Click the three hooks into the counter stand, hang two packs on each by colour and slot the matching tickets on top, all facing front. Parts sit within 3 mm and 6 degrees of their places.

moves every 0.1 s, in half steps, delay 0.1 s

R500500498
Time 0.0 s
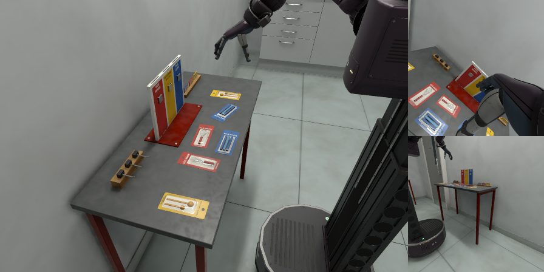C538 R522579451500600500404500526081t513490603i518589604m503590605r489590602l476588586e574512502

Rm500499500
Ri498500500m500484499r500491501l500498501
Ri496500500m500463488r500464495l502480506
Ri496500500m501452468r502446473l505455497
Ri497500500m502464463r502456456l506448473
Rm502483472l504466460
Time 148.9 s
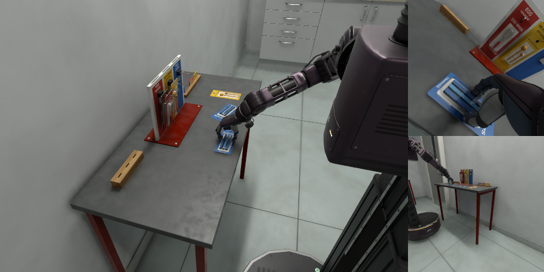C538 R521663454500600500405500532037t513513604i520563605m506563605r492534549l482533544e604591455

R500434498
R498442498
R498458498
R498476500r500501499l500501499
hold
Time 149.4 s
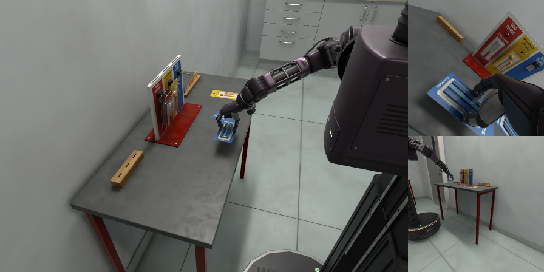C538 R521649454500600500405500532037t513513604i520563605m506563605r492534548l482534544e605581460

hold
R500500498
Rm499493498r499501500
B500497501
B499491503
B499485506
B499479509
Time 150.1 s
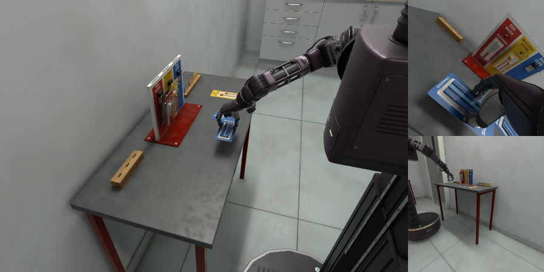C538 R521648455500600500405500532037t513513604i520563605m505563605r491536547l482535543e605580462

B498473511
B498467513
B498462516
B497458518
B497454519
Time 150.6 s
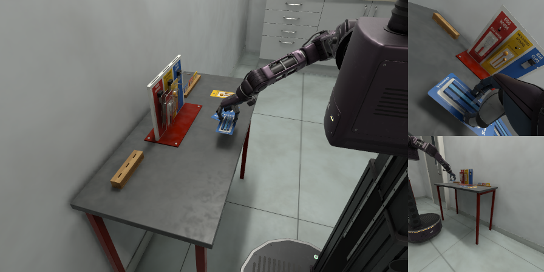C538 R522649466500600500404500527037t513513604i520563605m505563605r491536547l482535543e605580477

B497450520
B497446522
B497443524
B497441525
B497440525
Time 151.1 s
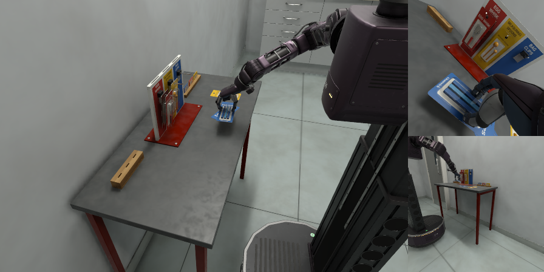C538 R522649487500600500402500520037t513513604i520563605m505563605r491536547l482535543e604580504

B496438525
B496438525
B497438525
B497440525
B497442524
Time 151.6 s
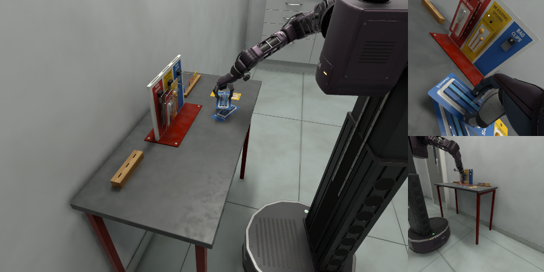C538 R521649511500600500401500510037t513513604i520563605m505563605r491536547l482535543e600580536

B497443524
B497446522
B497449521
B497453519
B497458518
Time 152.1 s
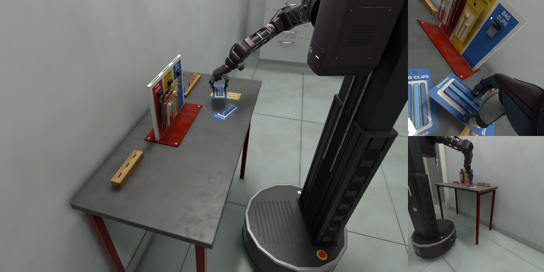C538 R517649533500600500400500501037t513513604i520563605m505563605r491536547l482535543e594580564

B498462516
B498468513
B498473511
B498479509
B499485506
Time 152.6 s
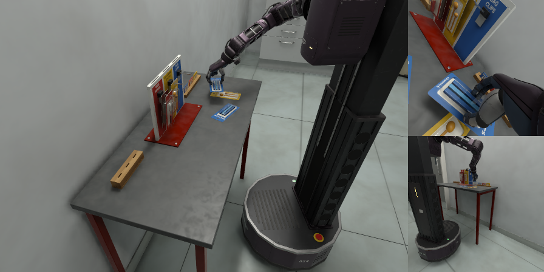C538 R513649547500600500400500496037t513513604i520563605m505563605r491536547l482535543e589580582

B500492503
hold
hold
hold
hold
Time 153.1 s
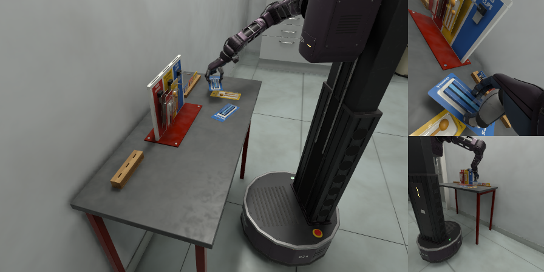C538 R512649549500600500400500495037t513513604i520563605m505563605r491536547l482535543e587580586

hold
hold
hold
R506494479514490502500
R510490457529478507500
